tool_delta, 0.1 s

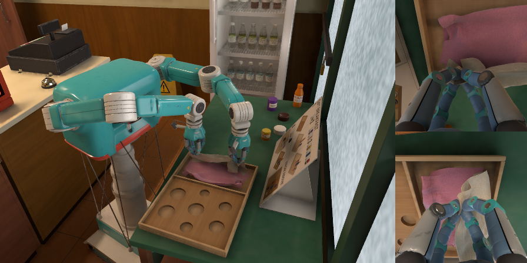R -31 749 985, 0 100 -1, 92 0 39, 1, tips 0 -8 125, 10 0 121, 0 7 124, -10 0 123. L 135 749 927, 0 100 1, -92 0 -40, 3, tips 0 7 124, 7 0 124, 0 -9 125, -10 0 123. Base. Camera 841, -2 55 83, 100 3 0

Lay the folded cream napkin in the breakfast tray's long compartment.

R483483523500500500499t500517490i487500492m500480487r516500490 L517518522500505500497t500487492i482500489m500520488r516500491 B500500500
